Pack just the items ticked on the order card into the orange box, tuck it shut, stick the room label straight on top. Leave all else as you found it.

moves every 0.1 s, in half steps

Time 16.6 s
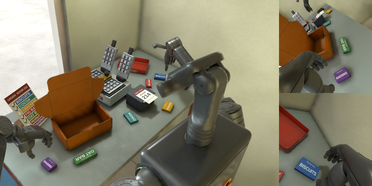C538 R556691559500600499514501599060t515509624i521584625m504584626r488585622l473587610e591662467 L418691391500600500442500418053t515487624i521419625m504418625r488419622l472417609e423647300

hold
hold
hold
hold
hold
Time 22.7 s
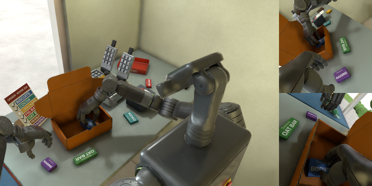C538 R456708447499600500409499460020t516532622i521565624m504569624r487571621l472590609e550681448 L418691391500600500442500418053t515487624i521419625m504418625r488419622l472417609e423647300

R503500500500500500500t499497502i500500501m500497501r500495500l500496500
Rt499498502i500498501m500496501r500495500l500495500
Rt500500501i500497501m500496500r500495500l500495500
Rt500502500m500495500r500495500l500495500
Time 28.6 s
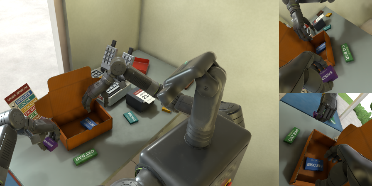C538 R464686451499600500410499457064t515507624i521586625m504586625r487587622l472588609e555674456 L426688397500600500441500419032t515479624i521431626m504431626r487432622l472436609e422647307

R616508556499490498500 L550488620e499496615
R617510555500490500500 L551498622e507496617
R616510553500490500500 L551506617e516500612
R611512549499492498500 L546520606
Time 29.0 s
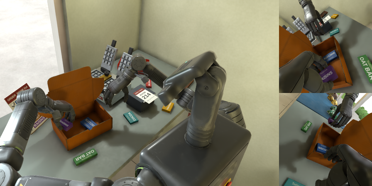C538 R490687463499600500413499451064t515507624i521586625m504586625r487587622l472588609e575676460 L437685424500600499441500420032t515479624i521431626m504431626r487432622l472436609e423646330

R591516541499494498500 L535542582
R561526527 L519568543
R532530512502496499500 L506586513
L499592498
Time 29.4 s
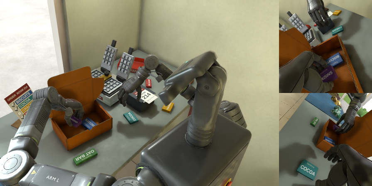C538 R504691470500600500415500448064t515507624i521586625m504586625r487587622l472588609e587678461 L442697435500600499441499419032t515479624i521431626m504431626r487432622l472436609e427652341

R502506499 L499582498e508534497
L501572497
L501550497
L501528497t499485497
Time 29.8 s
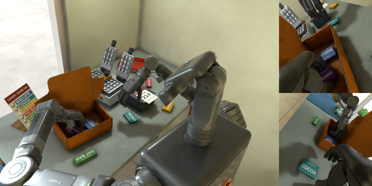C538 R504692470500600500415500447064t515507624i521586625m504586625r487587622l472588609e587678460 L442711435500600499441500420032t515479624i521431626m504431626r487432622l472436609e429658341

hold
hold
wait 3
R501500497
L502500496
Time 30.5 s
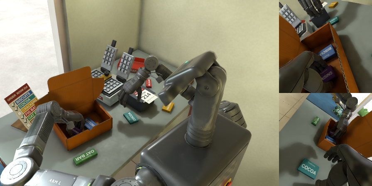C538 R504692470500600500415500448064t515507624i521586625m504586625r487587622l472588609e587678460 L442712435500600500441500419032t515479624i521431626m504431626r487431622l472436609e429658341

hold
hold
hold
R501528487t500502500i500499500r500498500l500498500 L500504500t500492499i500505499m500502499r500501500
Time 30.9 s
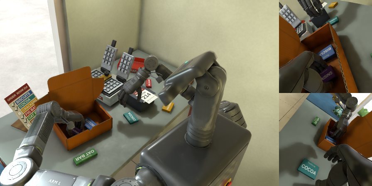C538 R504692470500600500415500448064t515507624i521586625m504586625r487587622l472588609e587678460 L442712435500600500441500419032t515479624i521431626m504431626r487431622l472436609e429658341

R502554475t500507500i500496500m500498500 L500506500t500499500i500501500m500501500r500501500
R504578469t500502500i500499500m500499500 Lt500501500i500499500m500499500r500499500l500499500
R504582476500500500500t500507500i500496500m500498500 Lt500501500i500498500m500498500r500498500l500498500
R502578484t500498500i500501500 Lt500501500i500497500m500497500r500497500l500497500
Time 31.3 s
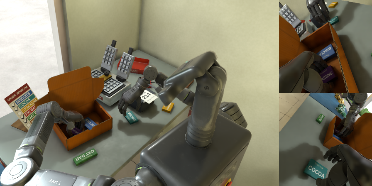C538 R504705465500600500415500448058t515511624i521584625m504585625r487585622l472586609e591684456 L442712435500600500441500419036t515481625i521430626m504430626r487431622l472435609e429659341

R500560493 Lt500502500i500497500m500497500r500497500l500496500
R501536497 Lt500507500i500490500m500491500r500491500l500488500
Lt500510500i500488500m500491500r500490500l500487500
Li500488500m500491500l501489500
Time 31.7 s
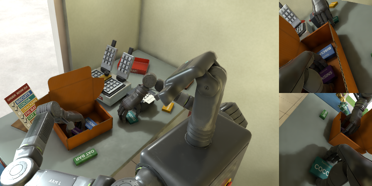C538 R504713464500600500415500447059t515510624i521584625m504584625r487585622l472586609e592686454 L442712435500600500441500419049t515486625i521422626m504423625r487422622l472424610e429659341

Lt500502500m500495500r500497500l500493500
Lt501498500m500496500
Ri500499500m500500501
Rt500505500i500495500m500495500r500495500l500496500 Lt501493500i500502500m500501500
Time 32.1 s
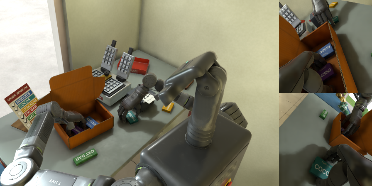C538 R504713464500600500415500447059t515510624i521584625m504584625r487585622l472586609e592686454 L442712435500600500441500419057t515488625i521415625m504417625r487419622l472417610e429659341

Lt501489499i500505500m500504500
Ri500495500m500495500r500495500l500496500 Lt501485498i499508499m500506499
Rt500504500i500495500m500495500r500495500l500496500 Li500507499
Rt500504500i500495500m500495500r500495500l500496500 Lt500497500i500505500m500502500
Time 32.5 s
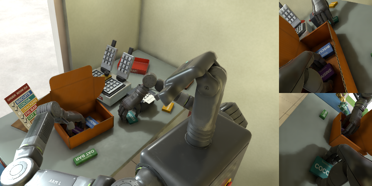C538 R504713464500600500415500448051t515513625i521580625m504579625r487579622l472581609e592686454 L442712435500600500441500420037t516475623i521422625m504422624r487419622l472417610e429659341

Rt500504500i500495500m500495500r500495500l500496500 Lt499512501i500498501m500497501
Rt500504500i500495500m500495500r500495500l500496500 Lt499514501i500497501m500497501
Rt499500500i500495500m500501500r500495500l500496500 Lt499510500i500496500
Ri500495500m500501500r500495500l500496500 Lt500504500i500496500
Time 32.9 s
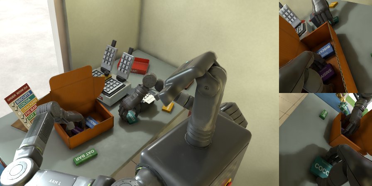C538 R504713464500600500415500448046t515514625i521576625m504575625r487574622l472576609e592686454 L442712435500600500441500419051t515486624i521421626m504420625r487419622l472417610e429659341

Ri500495500r500501500l500496500
Rt500501500i500495500r500501500l500496500 Li500499500
Rt500503500i500499500r500499500l500498500 Lt500499500i500501500
Rt501509499i500496499m500498500r500499500
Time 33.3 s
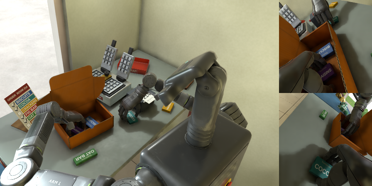C538 R504713464500600500415500448047t515512625i521574626m504576625r487574622l472571609e592686454 L442712435500600500441500419053t515487624i521419625m504420625r487419622l472417610e429659341

Rt501514498i500494498m500497499r500498499
Rt501515498i500492498m500497499r501497499 Li500501500
Rt500514498i499491498m500496499
R502488499i499491499r500498500l500499500 L501484497i500502500
